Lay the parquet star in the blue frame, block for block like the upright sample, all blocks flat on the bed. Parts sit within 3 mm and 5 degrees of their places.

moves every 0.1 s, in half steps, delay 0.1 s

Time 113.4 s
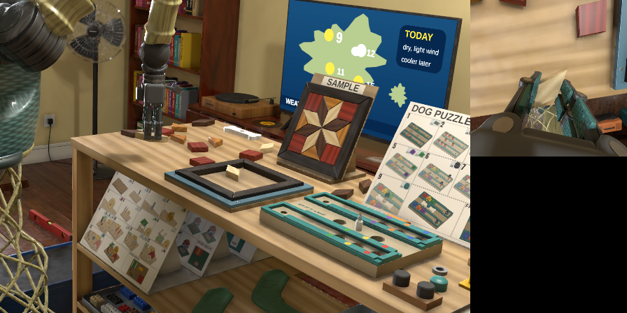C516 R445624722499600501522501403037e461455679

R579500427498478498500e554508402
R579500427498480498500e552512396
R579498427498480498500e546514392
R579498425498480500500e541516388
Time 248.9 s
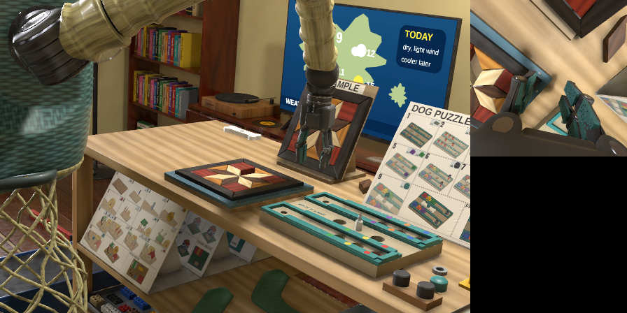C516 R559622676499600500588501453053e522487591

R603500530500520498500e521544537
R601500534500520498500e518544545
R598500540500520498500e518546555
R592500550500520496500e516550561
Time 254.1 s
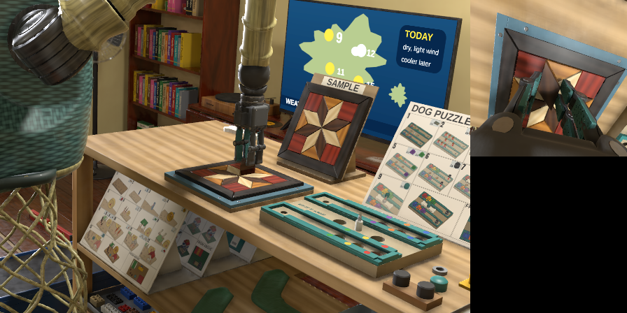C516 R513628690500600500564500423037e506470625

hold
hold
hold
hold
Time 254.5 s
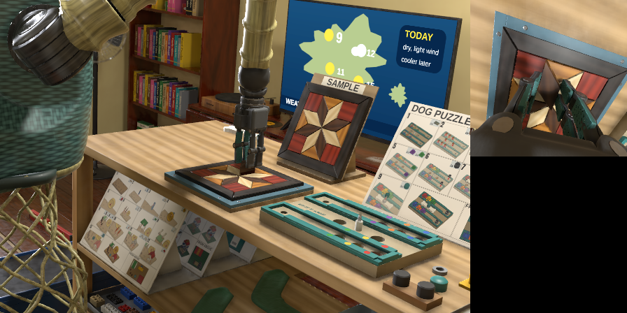C516 R513629690500600500564500423037e507470625

R502500500
hold
hold
hold
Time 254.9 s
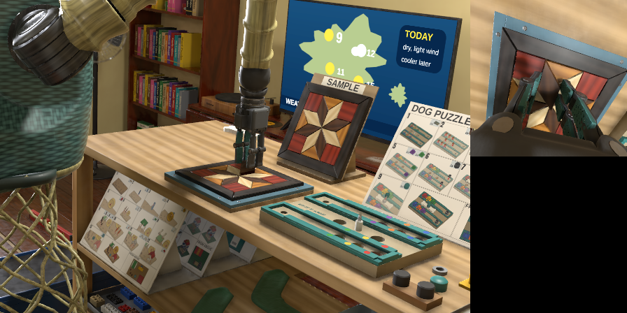C516 R514629690500600500564500423037e507470625

R498504498500502500500
R498510498
R498514500500502500500
R500516500e506510508
R500516500e506510508
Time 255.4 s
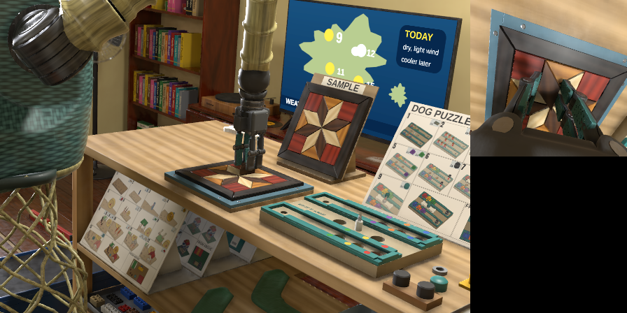C516 R514631690500600500564500423037e507471627

R500512500e504508508
R498506500e500504504
Re500500502
hold
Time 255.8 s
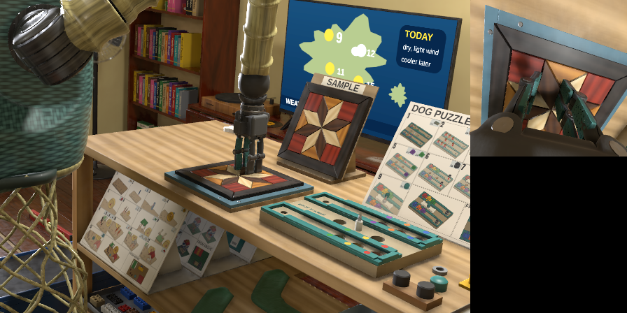C516 R514634690500600500563500423037e508473628

hold
R500500500500500500511
hold
hold
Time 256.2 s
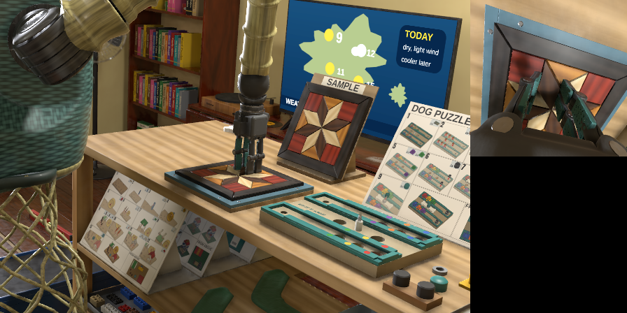C516 R514634690500600500563500423040e508473628

hold
R500498500
R500486500
R498468498500500500540
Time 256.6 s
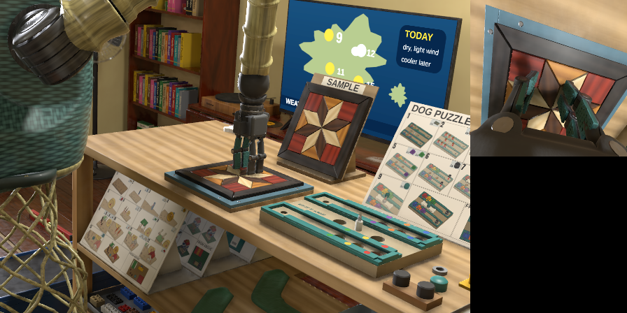C516 R514634690500600500563500423048e508473628

R492442492500500500540e486466457
R483422481500500500540e476452441
R471414465500500500540e467440429
R462416450500500500524e459438420
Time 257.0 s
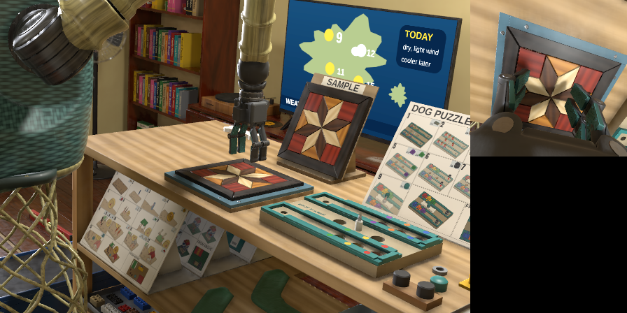C516 R512622688500600500563500423088e504465620

R458422444e457444420
R458434446e461452426
R470454461e472468445
R481472477498500502500e483484463
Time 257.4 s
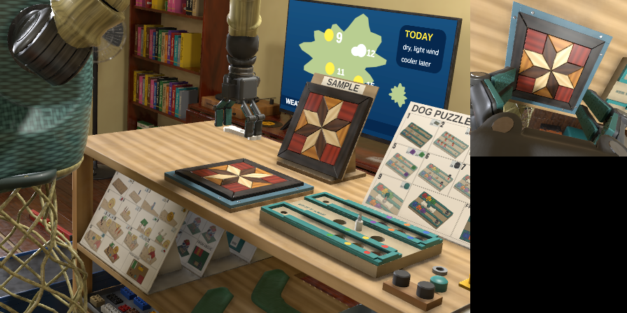C516 R504605677501600501563500423112e495452603

R492486490
hold
hold
hold
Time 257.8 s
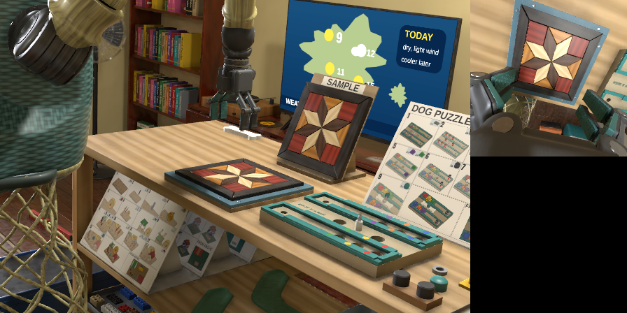C516 R501601673500600500563500423112e493450598

hold
hold
hold
hold
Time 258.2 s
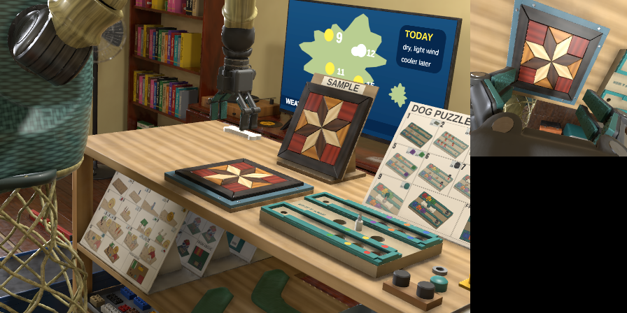C516 R501602673500600500563500423112e493450598

hold
hold
hold
hold
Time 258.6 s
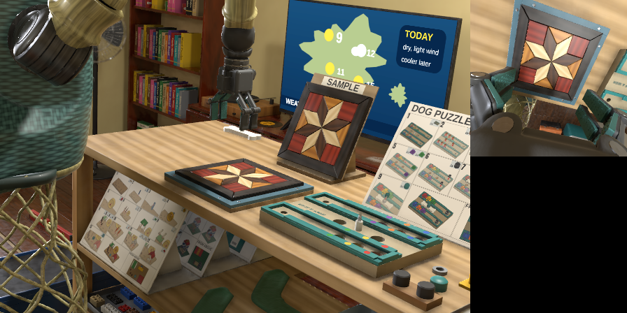C516 R501602673500600500563500423112e493450598

done
